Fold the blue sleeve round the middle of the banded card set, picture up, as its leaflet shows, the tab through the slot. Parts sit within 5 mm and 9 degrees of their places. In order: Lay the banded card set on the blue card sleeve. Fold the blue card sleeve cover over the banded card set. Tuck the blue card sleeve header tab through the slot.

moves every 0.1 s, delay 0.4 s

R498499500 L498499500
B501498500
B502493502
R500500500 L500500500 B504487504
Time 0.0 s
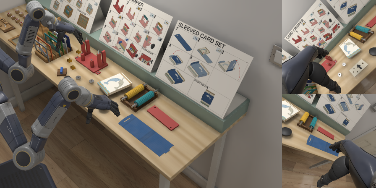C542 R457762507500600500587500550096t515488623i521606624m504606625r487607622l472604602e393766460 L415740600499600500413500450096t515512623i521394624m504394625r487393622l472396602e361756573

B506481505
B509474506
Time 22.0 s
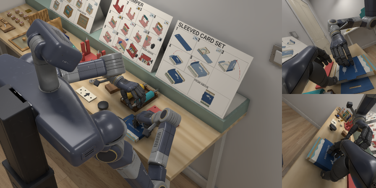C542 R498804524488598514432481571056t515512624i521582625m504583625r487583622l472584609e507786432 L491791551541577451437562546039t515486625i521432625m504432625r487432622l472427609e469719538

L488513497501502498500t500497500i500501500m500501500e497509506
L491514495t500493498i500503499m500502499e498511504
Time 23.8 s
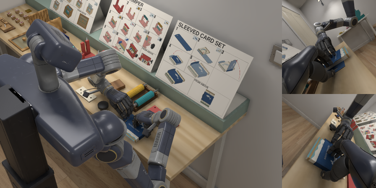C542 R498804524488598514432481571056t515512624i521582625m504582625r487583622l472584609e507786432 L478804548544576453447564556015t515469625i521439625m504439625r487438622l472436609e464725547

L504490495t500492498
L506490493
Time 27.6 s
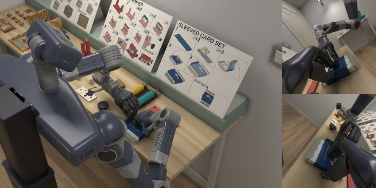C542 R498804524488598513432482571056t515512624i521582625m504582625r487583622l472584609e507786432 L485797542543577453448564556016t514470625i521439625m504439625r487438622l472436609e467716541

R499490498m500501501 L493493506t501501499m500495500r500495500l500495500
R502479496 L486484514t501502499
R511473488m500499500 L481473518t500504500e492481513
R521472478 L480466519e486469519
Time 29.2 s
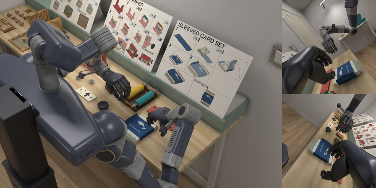C542 R514783508488598513432482571056t515511624i521582625m504583626r487583622l472584609e516779426 L475779552544577453448564556023t515472624i521434625m504434625r487433622l472431609e460701550

hold
hold
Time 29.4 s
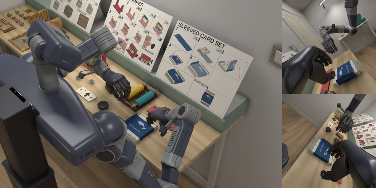C542 R514783508488598513432483571056t515511624i521582625m504583626r487583622l472584609e516779426 L475779552544577453448564556023t515472624i521434625m504434625r487433622l472431609e460701550

hold
hold
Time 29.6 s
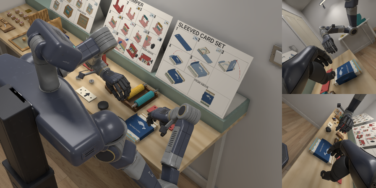C542 R514783508488598513432483571056t515511624i521582625m504583626r487583622l472584609e516779426 L475779552544577453448564556023t515472624i521434625m504434625r487433622l472431609e460701550

hold
hold
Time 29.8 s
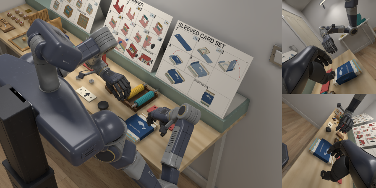C542 R514783508488598513432483571056t515511624i521582625m504583626r487583622l472584609e516779426 L475779552544577453448564556023t515472624i521434625m504434625r487433622l472431609e460701550

hold
hold
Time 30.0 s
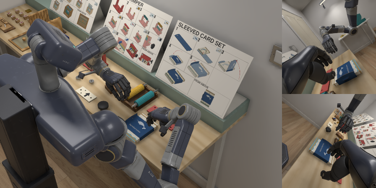C542 R514783508488598513432483571056t515511624i521582625m504583626r487583622l472584609e516779426 L475779552544577453448564556023t515472624i521434625m504434625r487433622l472431609e460701550

done
